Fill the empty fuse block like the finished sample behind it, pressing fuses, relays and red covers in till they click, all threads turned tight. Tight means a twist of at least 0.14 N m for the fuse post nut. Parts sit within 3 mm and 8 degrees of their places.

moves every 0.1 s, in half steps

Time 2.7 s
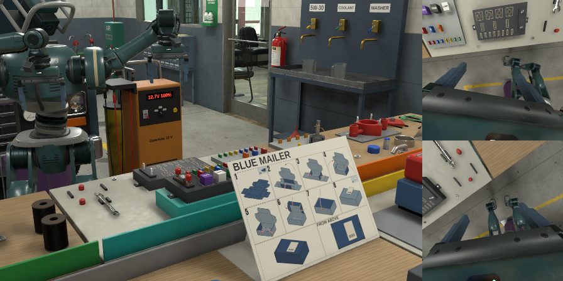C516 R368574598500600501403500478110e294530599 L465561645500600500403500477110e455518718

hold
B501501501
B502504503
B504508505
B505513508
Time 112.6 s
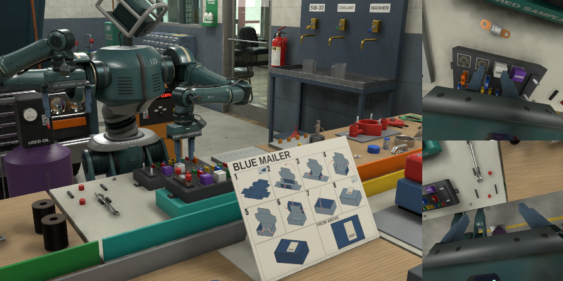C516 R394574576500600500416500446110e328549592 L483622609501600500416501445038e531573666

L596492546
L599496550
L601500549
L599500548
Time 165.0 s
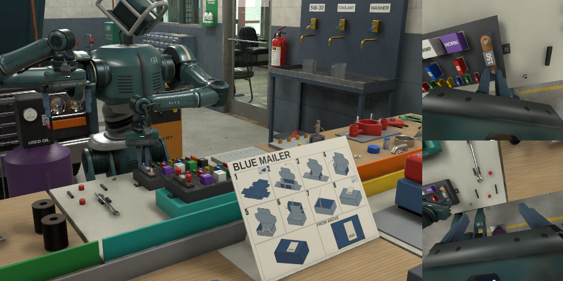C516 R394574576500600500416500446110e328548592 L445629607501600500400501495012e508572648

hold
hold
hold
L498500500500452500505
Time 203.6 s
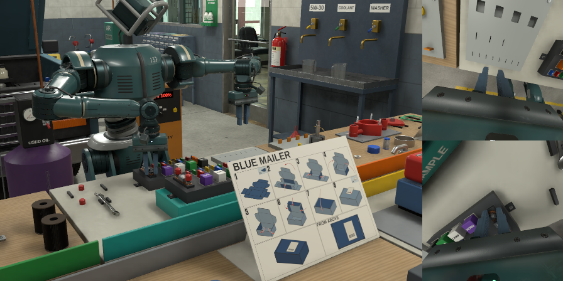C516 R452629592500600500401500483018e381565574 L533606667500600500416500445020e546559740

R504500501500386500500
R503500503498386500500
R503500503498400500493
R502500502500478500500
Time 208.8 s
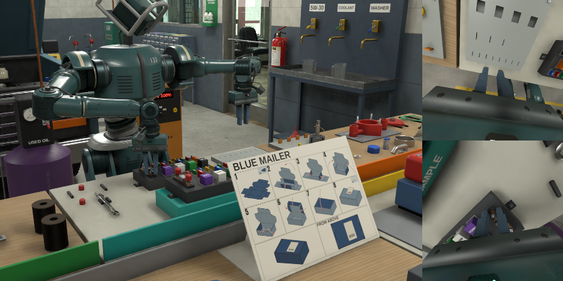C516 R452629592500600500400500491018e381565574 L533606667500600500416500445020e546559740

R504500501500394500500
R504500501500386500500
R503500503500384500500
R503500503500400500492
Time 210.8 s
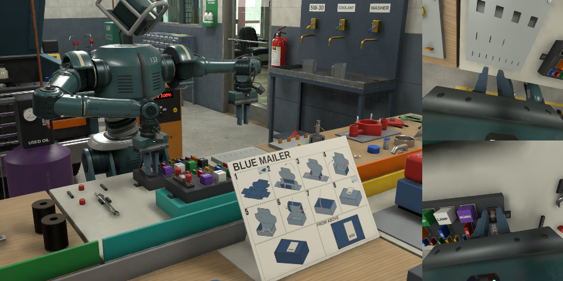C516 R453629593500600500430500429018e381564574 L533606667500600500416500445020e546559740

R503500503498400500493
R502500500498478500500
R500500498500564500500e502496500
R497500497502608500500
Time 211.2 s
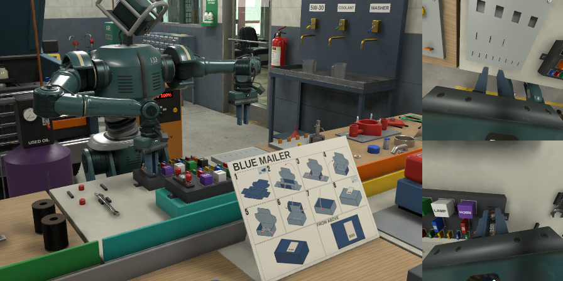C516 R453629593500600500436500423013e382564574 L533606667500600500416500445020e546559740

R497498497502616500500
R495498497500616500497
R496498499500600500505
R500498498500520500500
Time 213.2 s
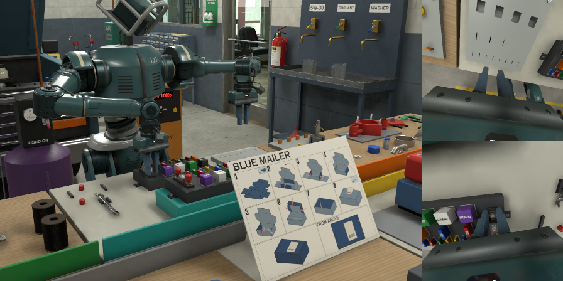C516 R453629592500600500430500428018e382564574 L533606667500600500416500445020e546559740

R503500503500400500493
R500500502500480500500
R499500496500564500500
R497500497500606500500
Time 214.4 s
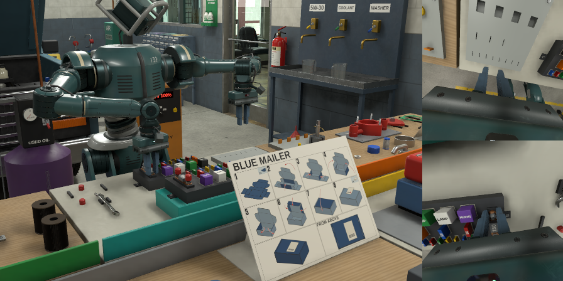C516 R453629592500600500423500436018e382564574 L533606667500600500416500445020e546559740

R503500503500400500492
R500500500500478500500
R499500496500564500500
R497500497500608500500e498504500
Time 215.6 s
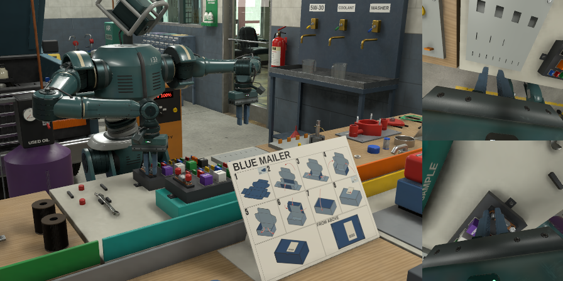C516 R452629592499600500400499507013e381566574 L533606667500600500416500445020e546559740

R504500499500404500500
R504498501500386500500e506486499
R503498503500386500500
R503500503500384500500
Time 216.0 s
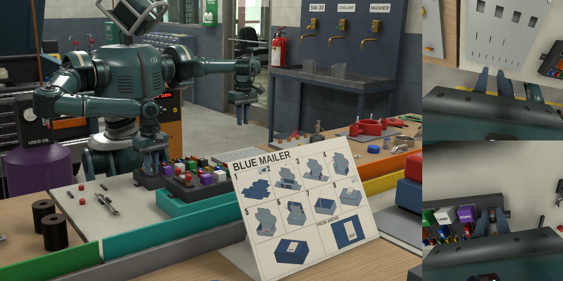C516 R453629592500600500423500436018e382564574 L533606667500600500416500445020e546559740

R503500503500400500493
R500500500500480500500
R498500498500564500500
R497500497500606500500
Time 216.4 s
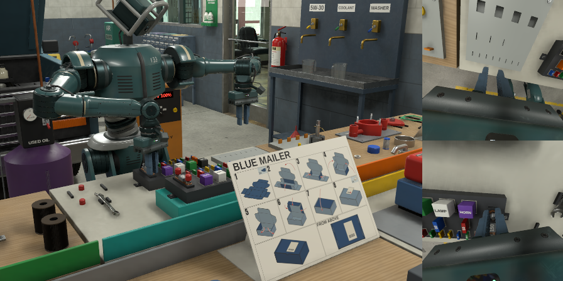C516 R453628593500600500436500423013e382564574 L533606667500600500416500445020e546559740

R495500497500616500500e498502500
R496500499500616500497
R496500499500600500505
R498500500500522500500
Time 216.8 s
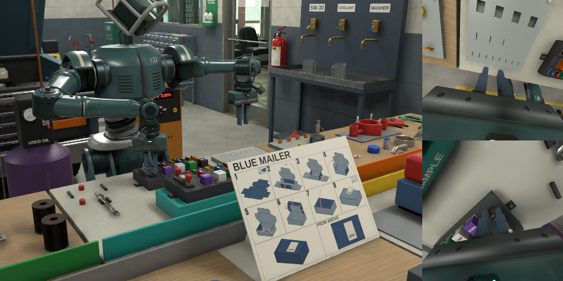C516 R452629592500600500400500493014e381565574 L533606667500600500416500445020e546559740

R502500500500436500500
R504500501500392500500
R504500501500384500500
R503500503500384500500
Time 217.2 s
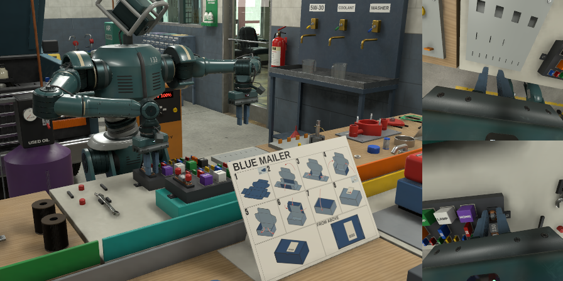C516 R453629592500600500430500428018e381564574 L533606667500600500416500445020e546559740

R503500503498402500492
R502500502498478500500
R500500498500564500500e500500500
R497500497502608500500
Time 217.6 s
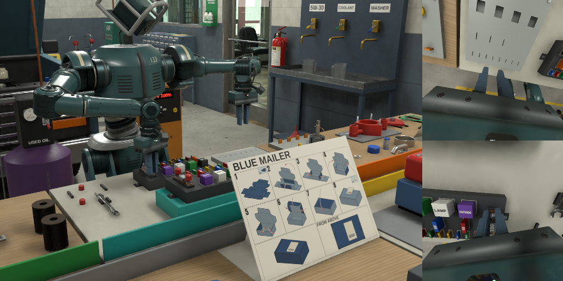C516 R453629593500600500428500431013e382564574 L533606667500600500416500445020e546559740

R497500497502616500500
R495500497500614500500
R496500499500600500505
R498500498500522500500
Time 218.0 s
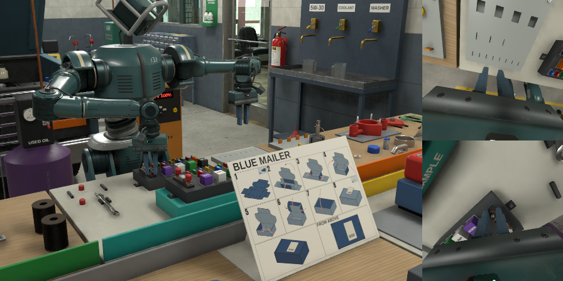C516 R452629592499600500400499496018e381566574 L533606667500600500416500445020e546559740

R502500500500436500500
R504500501500394500500e506488499
R505500503500384500500
R503500503498386500500
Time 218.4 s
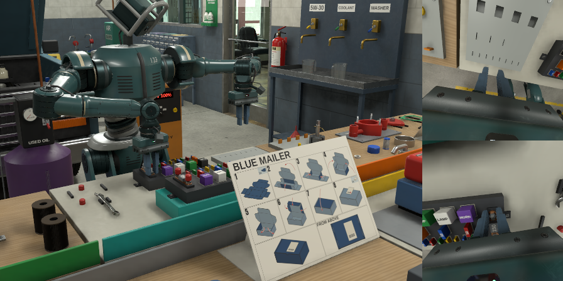C516 R453629592500600500423500436018e382564574 L533606667500600500416500445020e546559740

R503500503500400500492
R500500500500480500500
R498500498500564500500
R497500497500606500500e498504500
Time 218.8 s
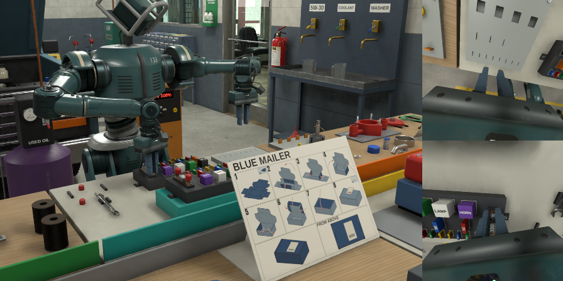C516 R453629593500600500428500430013e382564574 L533606667500600500416500445020e546559740

R495500497500614500500
R496500499500616500500
R496500499500602500505
R498500500500522500500
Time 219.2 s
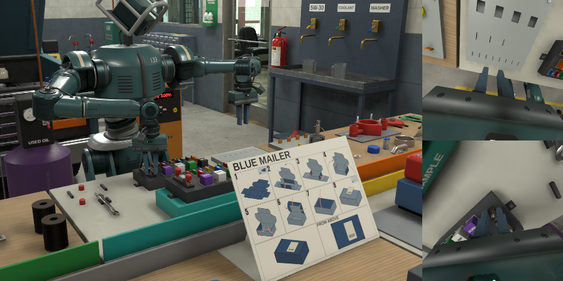C516 R452629592500600500400499494018e381566574 L533606667500600500416500445020e546559740

R502500500500436500500
R504500501500392500500
R505500503500384500500e506484499
R503500503500384502500
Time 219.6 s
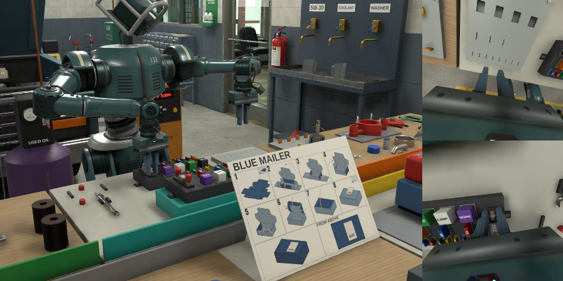C516 R453629593500600500430500428018e382564574 L533606667500600500416500445020e546559740

R502498502500400500493
R500500500500480500500
R500500498500564500500
R497500497500606500500
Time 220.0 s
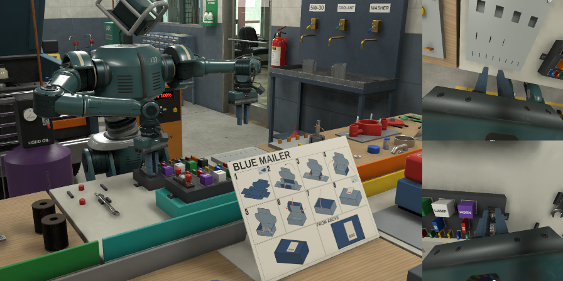C516 R453629593500600500436500423013e382563574 L533606667500600500416500445020e546559740

R495500497500614500500
R495500497500616500497
R496500499500610500500
R498500498500568500500
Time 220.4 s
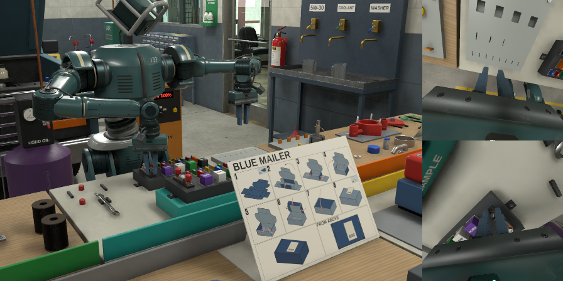C516 R452629592499600500400499503013e381566574 L533606667500600500416500445020e546559740

R498500498500526500500
hold
hold
R502500500500450500505
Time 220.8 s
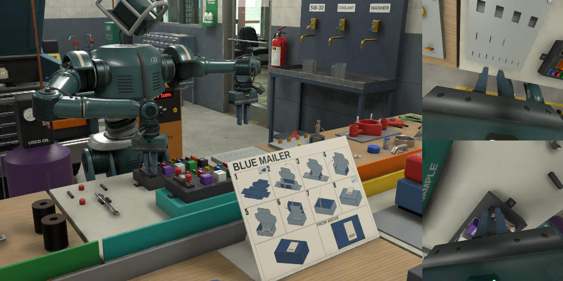C516 R452629592499600500400499508013e381566574 L533606667500600500416500445020e546559740

R504500499500404500500e506486499
R504500501500386500500
R503500503500384500500
R503500503500384500500
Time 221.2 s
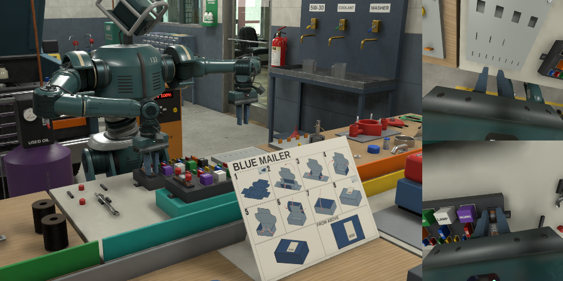C516 R453629592500600500423500436018e382564574 L533606667500600500416500445020e546559740

R503500503498400500493
R500500500500480500500
R500500498500566500500
R497500497500608500500
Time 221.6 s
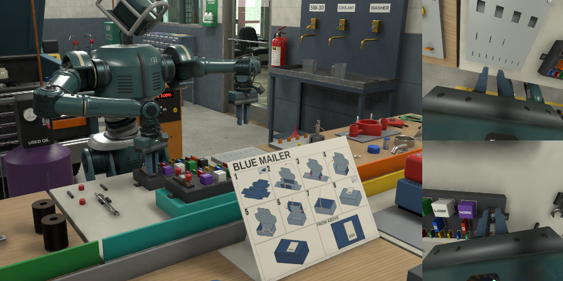C516 R453629593500600500428500431013e382564574 L533606667500600500416500445020e546559740

R495500497500616500500
R495500497500616500497e494502499
R496500499500600500505
R498500500500520500500
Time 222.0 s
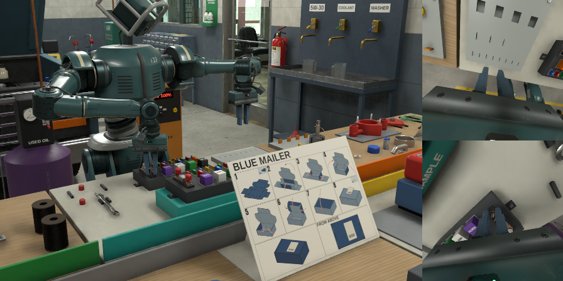C516 R452629592499600500400499494013e381565574 L533606667500600500416500445020e546559740

R502500500500436500500
R504500501500392500500
R505500503500384500500
R505500503500384500500
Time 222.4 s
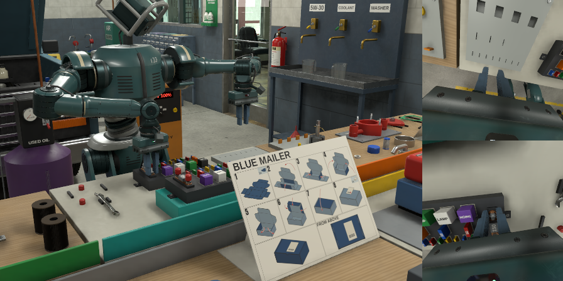C516 R453629593500600500430500428018e382564574 L533606667500600500416500445020e546559740

R502500502500400500492
R500500500500480500500
R498500498500564500500e500498500
R497500497500608500500
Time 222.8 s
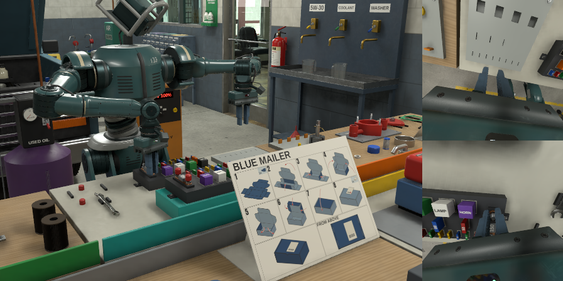C516 R453629593500600500428500430013e382564574 L533606667500600500416500445020e546559740

R495500497500616500500
R496500499500616500500
R496500499500600500505
R498500500500522500500
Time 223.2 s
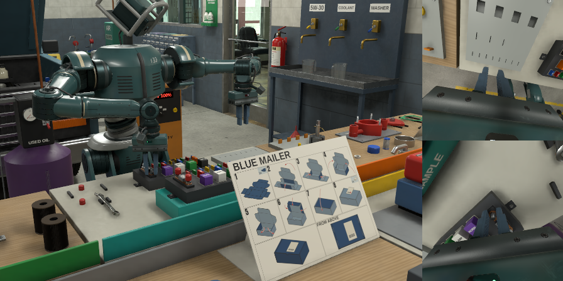C516 R452629592500600500400500496018e381565574 L533606667500600500416500445020e546559740

hold
hold
hold
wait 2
R502500500500466500500
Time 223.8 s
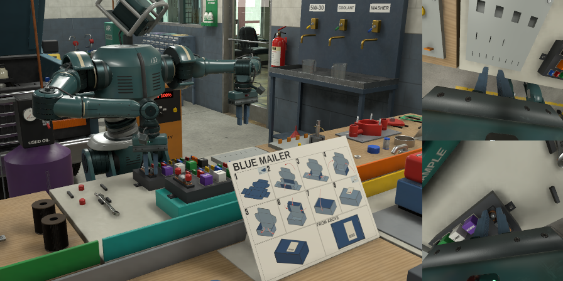C516 R452629592500600500401500486018e381565574 L533606667500600500416500445020e546559740

R504500501500432500500
R504500501500420500500
R504500501500420500500
R502500502500420500500
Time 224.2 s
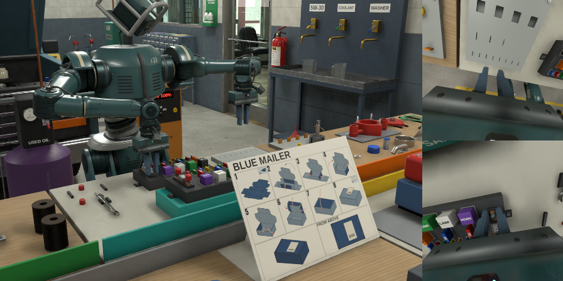C516 R453629592500600500418500443018e382565574 L533606667500600500416500445020e546559740

R502500502500424500500
R502500502500452500500
R500500500500482500482
R500500500
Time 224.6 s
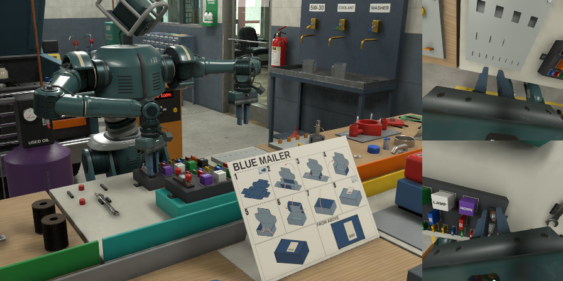C516 R453629593500600500450500414018e382564574 L533606667500600500416500445020e546559740

hold
hold
R500500500500504500500
R500500500500516500500
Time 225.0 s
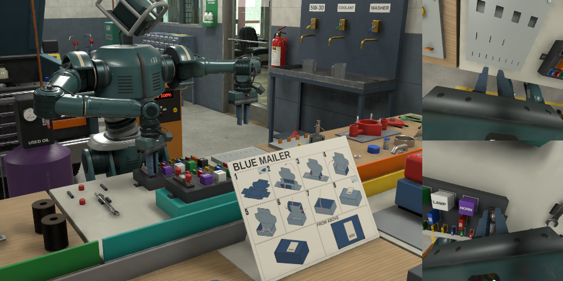C516 R453629593500600500450500414013e382564574 L533606667500600500416500445020e546559740

R500500500500528500500
R500500500500522500500
hold
hold
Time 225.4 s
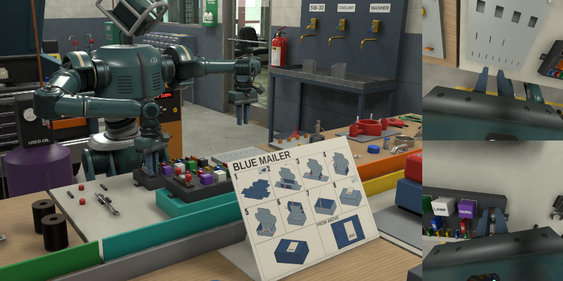C516 R453629593500600500439500421013e382564574 L533606667500600500416500445020e546559740

R500500500500502500510
R500500500500502500507
hold
hold
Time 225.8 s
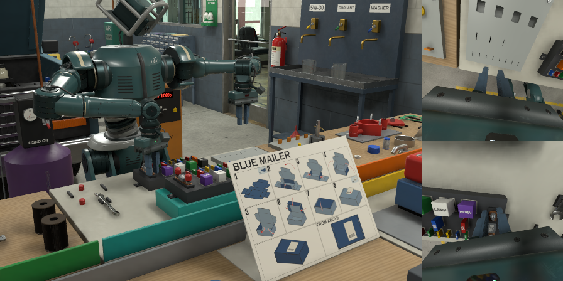C516 R453629593500600500438500421020e382564574 L533606667500600500416500445020e546559740

hold
hold
R500476500
R494456499500500500510
R467458497500504500500
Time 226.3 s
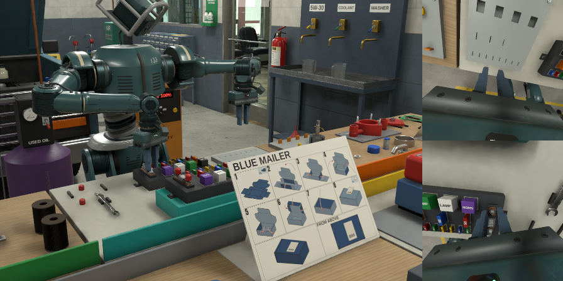C516 R452623592500600500438500422026e381562573 L533606667500600500416500445020e546559740

R435476492500508500500
R411490489500512500500e411488506
R399500488500516502500e396492513
R393506487502518502500e386494523
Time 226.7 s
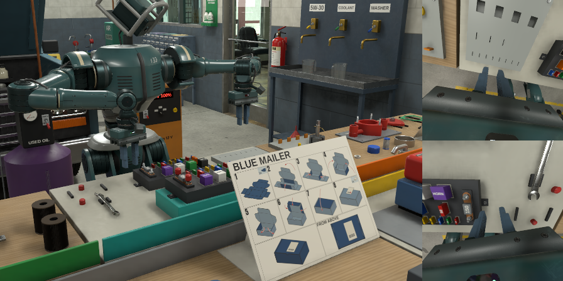C516 R436621591500600500432500427030e363560575 L533606667500600500416500445020e546559740

R393512487502518500500
R393516487500518500500
R395520487500518502500
R397526488500516502500
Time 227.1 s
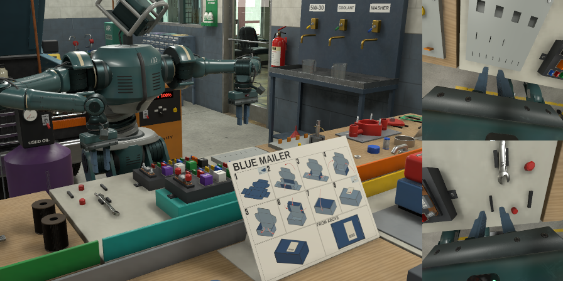C516 R410625588500600500421500438030e339560584 L533606667500600500416500445020e546559740

R403532489500516500500
R426536492500514500500
R454536494500510500500
R479524497
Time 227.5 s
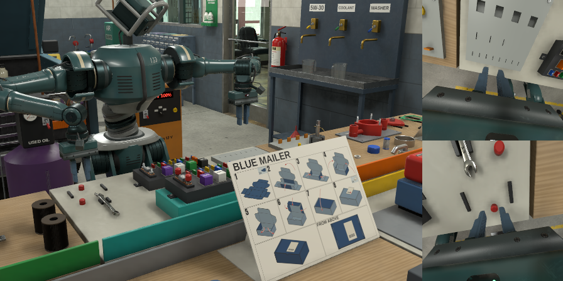C516 R396632586500600500416500445030e324560595 L533606667500600500417500445020e546559740

R493508497500502502500
hold
hold
R500500500
hold
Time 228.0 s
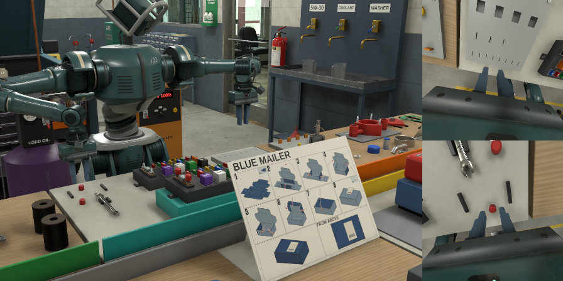C516 R395632586500600500416500446030e324560595 L533606667500600500416500445020e546559740

R500512500
R500532500
R500538500
R502528500
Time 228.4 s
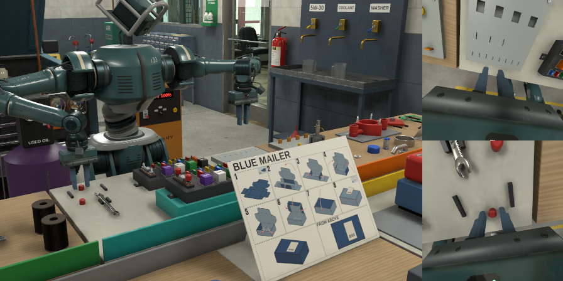C516 R395638586499600500416500446030e325561594 L533606667500600500416500445020e546559740

R500514500
R500506500
hold
hold
R500498500500500500479
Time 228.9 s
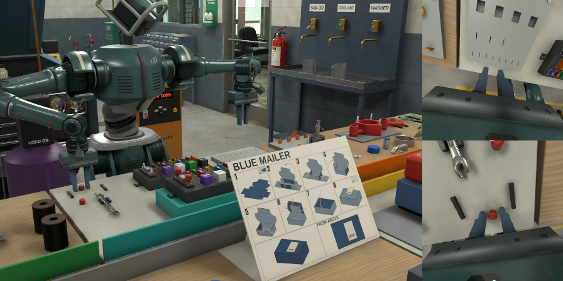C516 R395639586500600500416500446030e325562594 L533606667500600500416500445020e546559740

hold
hold
hold
hold
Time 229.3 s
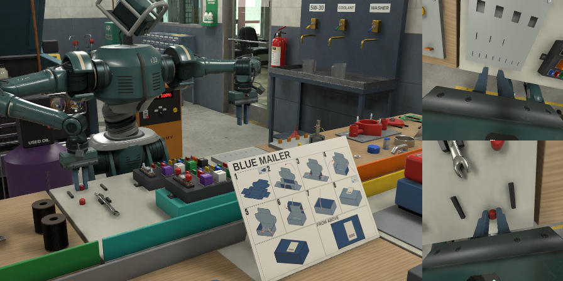C516 R395639586500600500416500446017e325562594 L533606667500600500416500445020e546559740

hold
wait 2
R500478500
R502454502
R519436504
